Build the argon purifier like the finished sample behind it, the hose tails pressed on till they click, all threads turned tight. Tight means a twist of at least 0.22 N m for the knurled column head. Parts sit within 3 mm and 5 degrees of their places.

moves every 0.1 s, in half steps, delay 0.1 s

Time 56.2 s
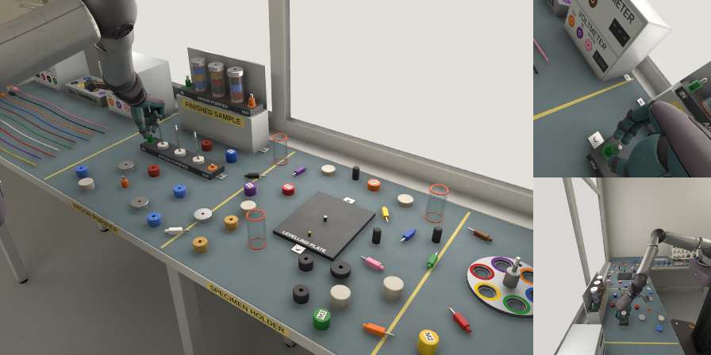C533 R411653546500600500521500598023t515528624i523566625m507566625r490540563l478538557e431547452

R500488496r500500502l500501503
R499470494r500500502l500500502
R497444483r500500502l500500501
R494418464500496500500l501500501e507436459
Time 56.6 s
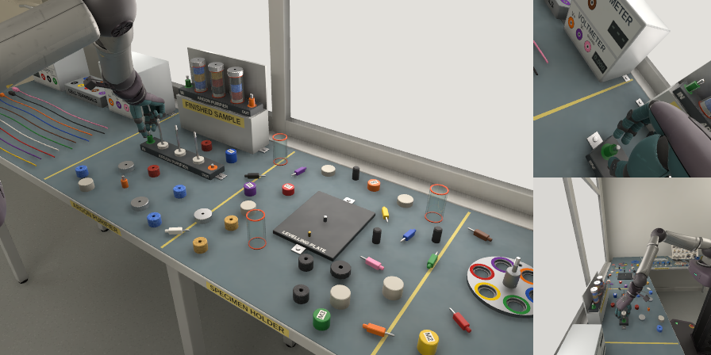C533 R411650546500600500521500598024t515527624i523567626m507566625r490540565l478539559e431544451

R490416432500488500500
R486434400500478500500
R484464372500470500500
R481490359500466500500
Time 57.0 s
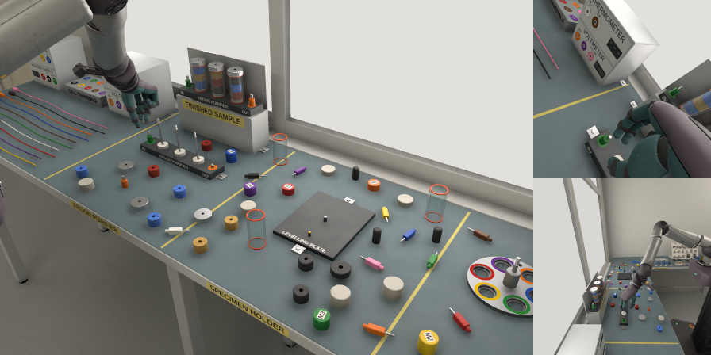C533 R409639533501600500512500599024t515527624i523567626m507566625r490540566l479539560e434533440

R479506351500466500500e537476397
R478512350499468503500e539490394
R478524357499468503500
R480540369499470503500
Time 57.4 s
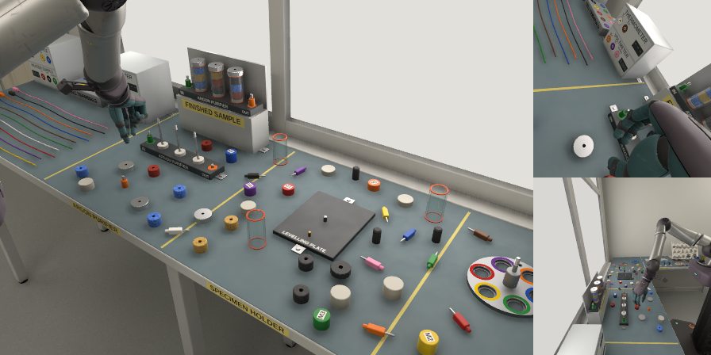C533 R406640511500600500494500600024t515527624i523567626m507566625r490540566l479539560e440530423

R484556397500476500500
R488564433
R492554465
R497536486
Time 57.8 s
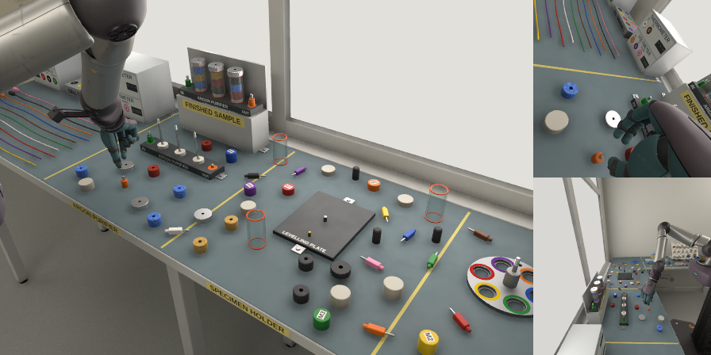C533 R404649497500600500483500599024t515527624i523567626m507566625r490540566l479539560e447540414

hold
hold
hold
hold
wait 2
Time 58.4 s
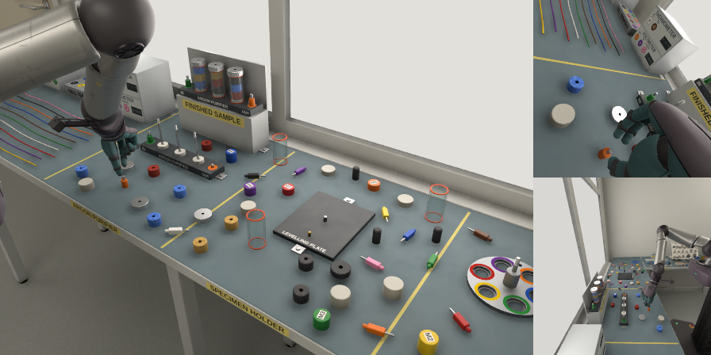C533 R404651497500600500483500599024t515527624i523567626m507566625r490540566l479539560e448542413

R501510502
R500522504e508530502
R500538504e513548502
R500546500e513556502
R499546498e512556500
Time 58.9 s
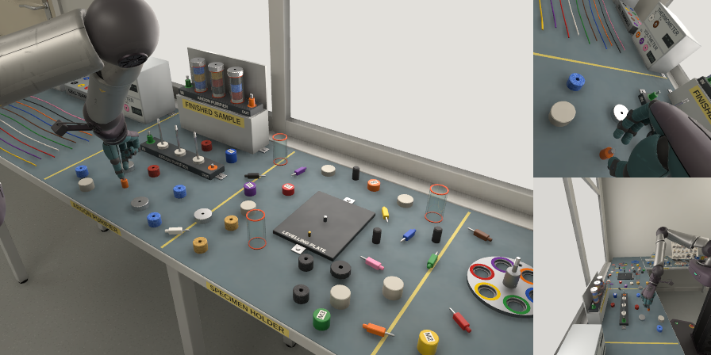C533 R404656498500600500483500599024t515527624i523567626m507566625r490540566l479539560e449548414

R499542498t500504501i500494500m500495500e511550499
R499528498e506538499
R499516498t500505500i500493500m500495500e503522501
Rt500506500i500493500m500494500e502510499
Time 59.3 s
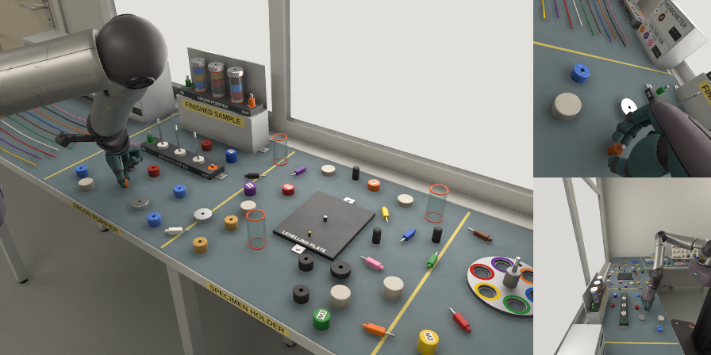C533 R404662498500600500483500599015t515531625i524561626m507561625r490540566l479539560e450555414

R499502498t500506500i500493500m500494500
Rt500501500m500494500
Rt500505498i499497499m499498499
Rt501510496i499496497m499497497r500501498l500500498
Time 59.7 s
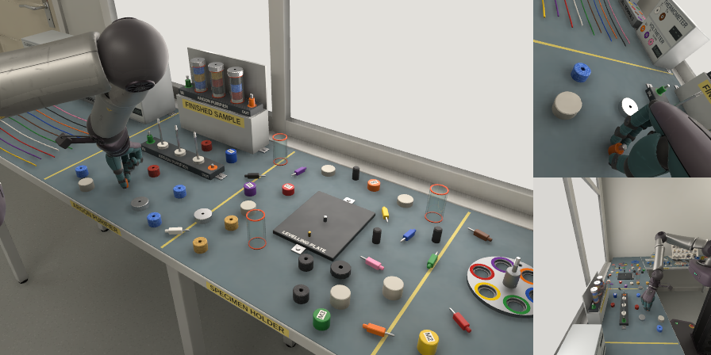C533 R404662498500600500483500599010t515532625i524556626m507557626r490540566l479539560e450555414

Rt501515495i499494497m499496497r500500497l500500497
Rr500500497l501500497
Rt501512497m500495498r500500497l501501497
Rt502511497r500500497
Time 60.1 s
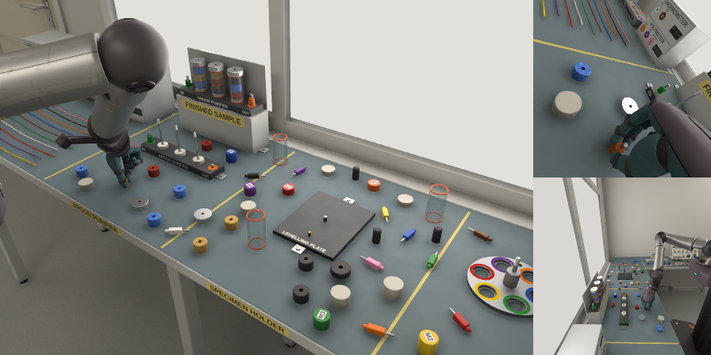C533 R404662498500600500483500599008t515535624i524557626m506558625r490540562l479539556e450555414

Ri498493498r500500497l500500498
Rr500500497l500500498
R497500499
Rr500501498l500501498
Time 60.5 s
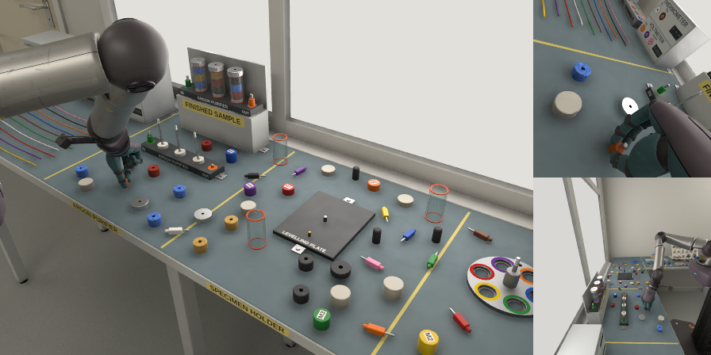C533 R404662498500600500483500599008t515535624i524557626m506558625r490540559l479540553e450555414

hold
hold
R499482498r499501499l500501499
R502460499
R513424502e476402506
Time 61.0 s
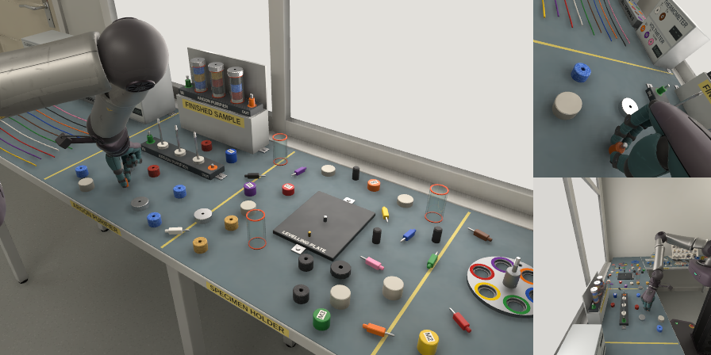C533 R404660498500600500483500599008t515535624i524557626m506558625r490541557l478541552e450553414

R525400504r500501499l500501499e460362506
R546394509500508500500e448352506
R564402512500520500500e444364502
R583424518500532500500e456402495
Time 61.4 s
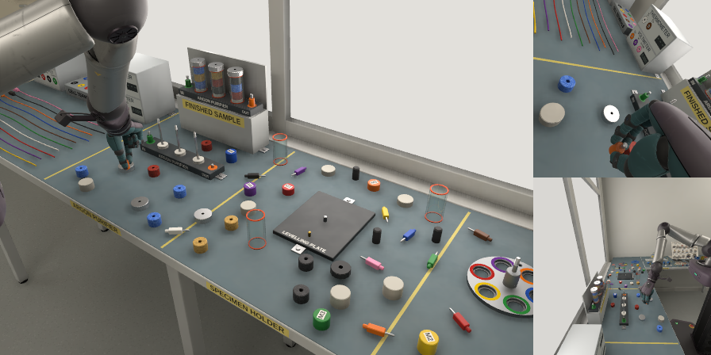C533 R410645499500600500487500599008t515535624i524557626m506558625r490542556l478542551e444532414

R598444519500542500500
R615468521500548500500
R627482523500550500500
R635492525500552500500e497498511
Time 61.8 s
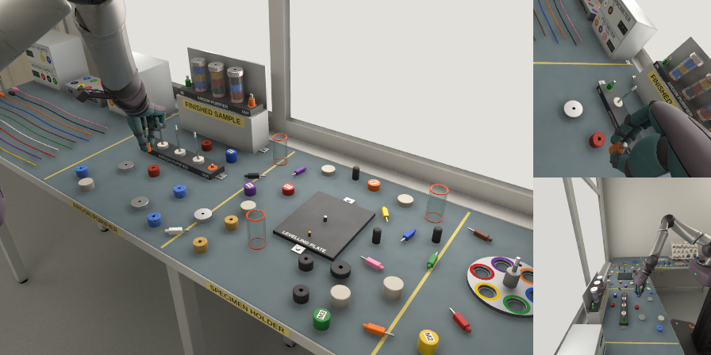C533 R427638503500600500511500599008t515535624i524557626m506558625r490542556l478542551e439524414

R639498528500552500500e501508518
R634508526500552500500
R623520523500548500500
R602544519502538499500
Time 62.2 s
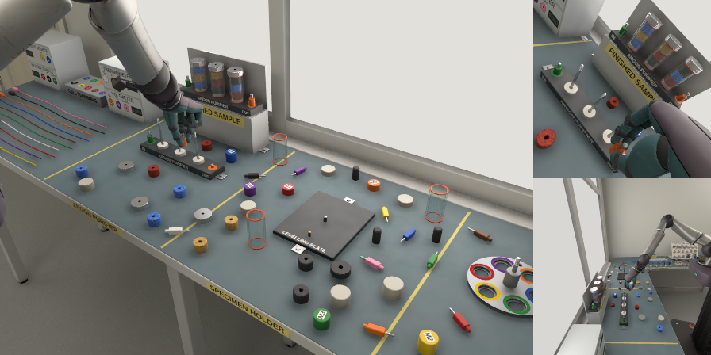C533 R448639507499600500538501593008t515535624i524557626m506558625r490542556l478542551e440526417

R580566513501528497500t503511497i498492497r500501500
R551574509e535584510
R527566503e529574507
R510542501e519550501
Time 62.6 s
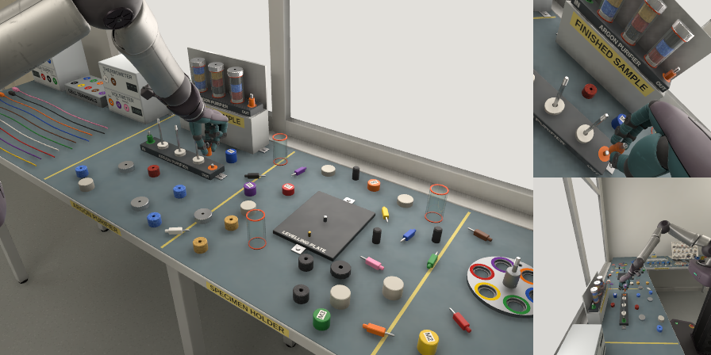C533 R459650509500600500549500587008t515534625i524557626m506558625r490543556l478542551e445537419

Re511528499
hold
hold
hold
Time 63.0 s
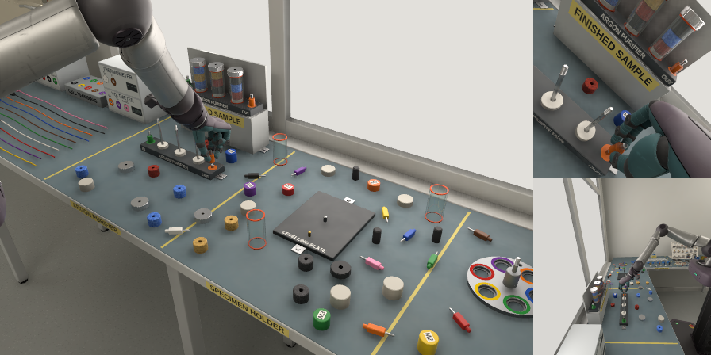C533 R459652509500600500549500587008t515534625i524557626m506558625r490543556l478542551e446540419

hold
R499500498501500502500
R499502498
R499506498
R499510498
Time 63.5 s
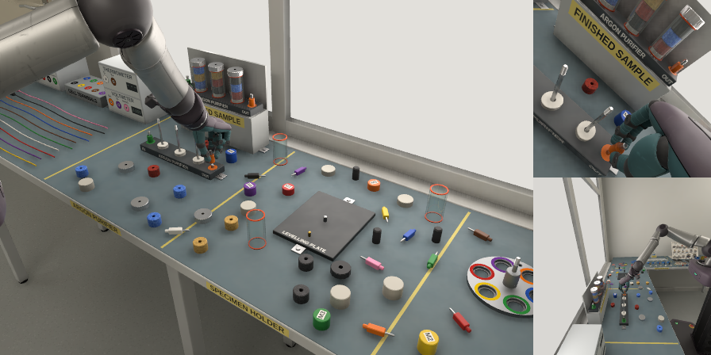C533 R459653509500600500549500587008t515534625i524557626m506558625r490543556l478542551e446541419

R499512498
R499514498
R499514498
R499514498
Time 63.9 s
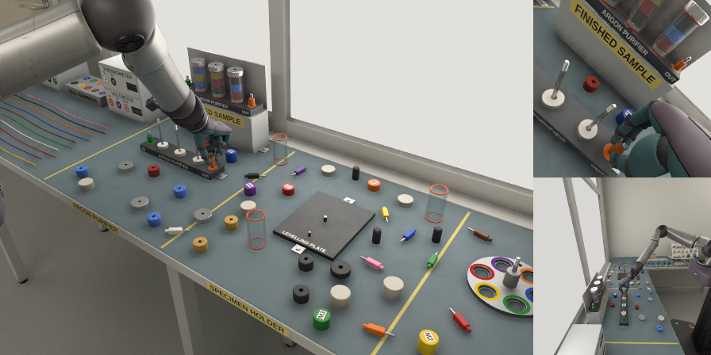C533 R459655509499600500549500587008t515534625i524557626m506558625r490543556l478542551e447543419

R499512498
R499512498
hold
hold
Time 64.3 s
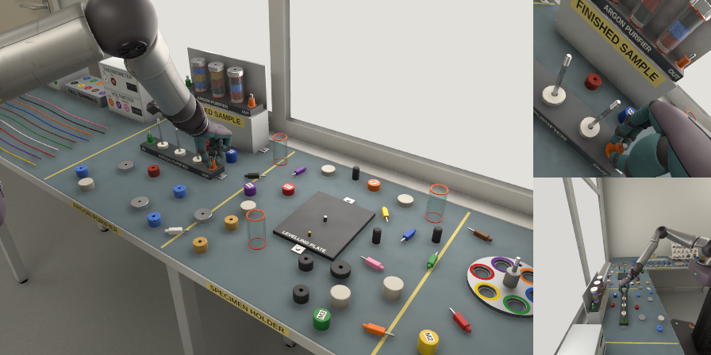C533 R459657509500600500549500587008t515534625i524556626m506557625r490543556l478542551e447545419

R499498498
hold
hold
hold
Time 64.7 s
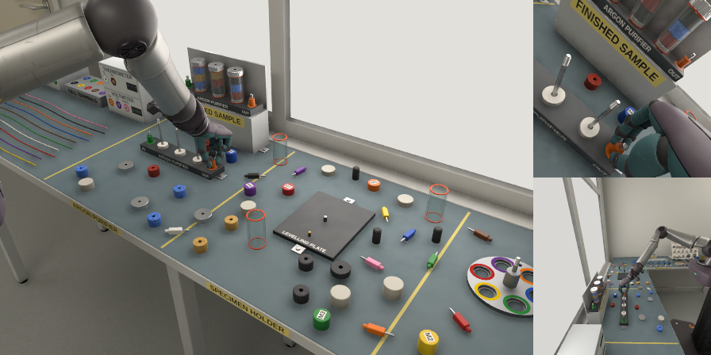C533 R459657509499600500549500587008t515534625i524556626m506557625r490543556l478542551e447544419

Rt501512496
hold
Rt501509497i499494498m500497499
Rt501503499i500498499m500499499
R499498498t501499500i500501500m500501500
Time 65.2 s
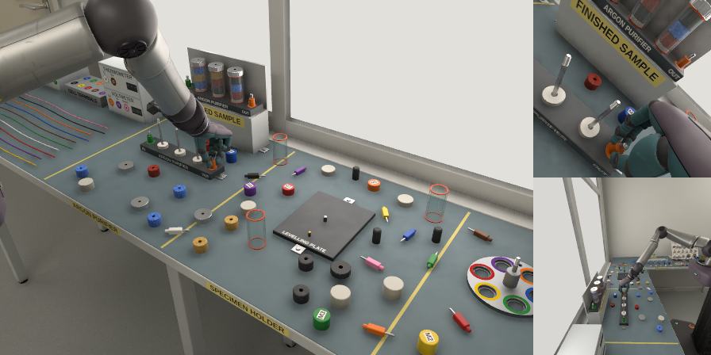C533 R459657509499600500549500587008t515534624i524556626m506558625r490543556l478542551e447544419

Rt501497500i500503500m500503500
R499494498t500496500i500505500m500504500
R497482499i499504500
R497470499499500498500t500506500i499494500m500495500r500497510l501497509
